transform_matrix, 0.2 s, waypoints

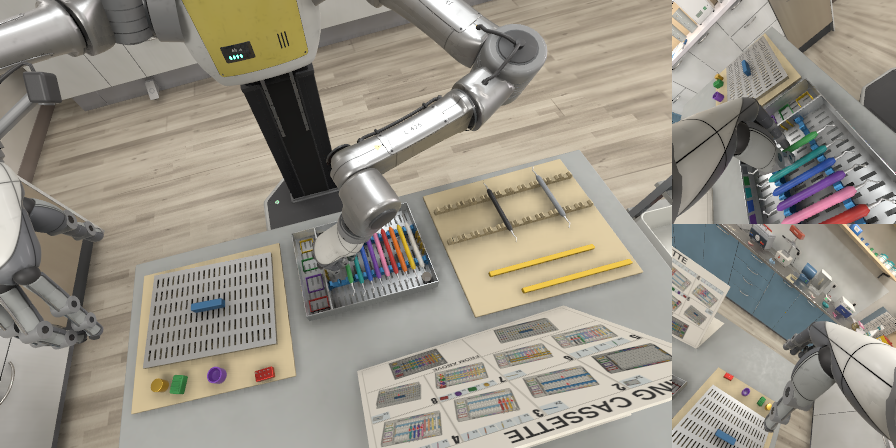R 680 -208 395, 0 0 -100, 100 0 0, 104, tips 9 -10 133, 25 112 135, 7 113 135, -11 113 131. L 578 69 40, 0 20 -98, -1 98 20, 0, tips 17 -39 134, 17 -62 135, 7 -49 68, -11 -46 60. Base. Camera 882 85 721, -50 -2 -87, 21 97 -15
right matrix: 0.000 1.000 -0.002 0.680 1.000 0.000 -0.001 -0.208 -0.001 -0.002 -1.000 0.395; gripper: 0.104; thumb: 0.009 -0.010 0.133; index: 0.025 0.112 0.135; middle: 0.007 0.113 0.135; ring: -0.011 0.113 0.131
left matrix: -1.000 -0.014 -0.003 0.578 -0.015 0.981 0.195 0.069 0.000 0.195 -0.981 0.040; gripper: 0.000; thumb: 0.017 -0.039 0.134; index: 0.017 -0.062 0.135; middle: 0.007 -0.049 0.068; ring: -0.011 -0.046 0.060
base: 0.000 0.000 0.000

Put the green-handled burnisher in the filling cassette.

right matrix: 0.000 1.000 -0.001 0.680 1.000 0.000 -0.001 -0.208 -0.001 -0.001 -1.000 0.395
left matrix: -1.000 -0.015 -0.002 0.578 -0.015 0.981 0.194 0.069 -0.001 0.194 -0.981 0.033; thumb: 0.017 -0.039 0.135; index: 0.017 -0.063 0.135; middle: 0.007 -0.048 0.068; ring: -0.011 -0.047 0.060
